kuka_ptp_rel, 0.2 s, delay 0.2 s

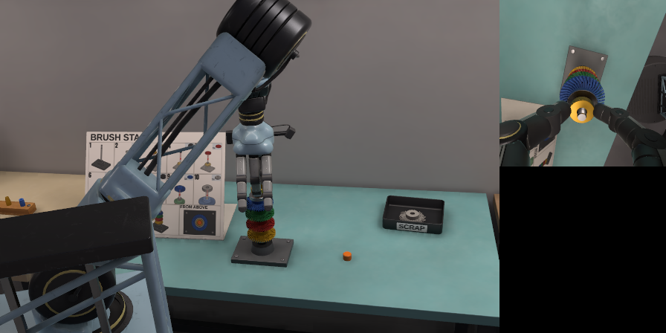R joints 87 44 64 111 -49 57 -167, 522 -389 213, 0 0 -100, -98 22 0, 27, tips 0 -27 175, 30 123 158, 0 23 178, -30 122 159. Torso joints 553. Camera -808 -192 975, 88 -12 -47, -18 -98 -8

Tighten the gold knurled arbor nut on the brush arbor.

PTP_REL {A1 -2.24, A2 -2.46, A3 -3.95, A4 -0.05, A5 3.62, A6 -2.16, A7 17.34}
GRIP(11.2)
SET_index({index_x 0.0, index_y -5.5, index_z 3.8})
SET_ring({ring_x 0.0, ring_y -4.7, ring_z 4.1})
